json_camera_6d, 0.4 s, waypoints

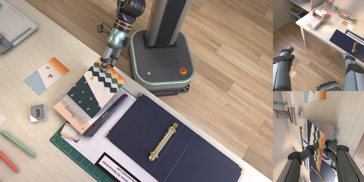R -114 -84 816, -42 84 34, 26 -25 93, 0, tips 0 -8 144, 12 9 146, -12 8 145. L 596 -38 648, -26 89 37, -96 -21 -17, 126, tips 0 75 145, 12 -74 147, -12 -74 147. Camera 1552, 11 -42 -90
{"right": {"position": [-0.114, -0.084, 0.816], "rotation": [-0.870, -0.478, 0.117, 0.264, -0.251, 0.931], "gripper": 0.000, "thumb": [0.000, -0.008, 0.144], "index": [0.012, 0.009, 0.146], "middle": [-0.012, 0.008, 0.145]}, "left": {"position": [0.596, -0.038, 0.648], "rotation": [0.076, 0.398, -0.914, -0.963, -0.209, -0.171], "gripper": 0.126, "thumb": [0.000, 0.075, 0.145], "index": [0.012, -0.074, 0.147], "middle": [-0.012, -0.074, 0.147]}}

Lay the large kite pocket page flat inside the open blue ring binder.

{"right": {"position": [-0.121, -0.090, 0.736], "rotation": [-0.871, -0.477, 0.119, 0.231, -0.183, 0.956], "gripper": 0.000, "thumb": [0.000, -0.002, 0.142], "index": [0.012, 0.005, 0.144], "middle": [-0.012, 0.004, 0.144]}, "left": {"position": [0.596, -0.037, 0.648], "rotation": [0.076, 0.398, -0.914, -0.963, -0.209, -0.171], "gripper": 0.126, "thumb": [0.000, 0.075, 0.145], "index": [0.012, -0.074, 0.147], "middle": [-0.012, -0.074, 0.147]}}
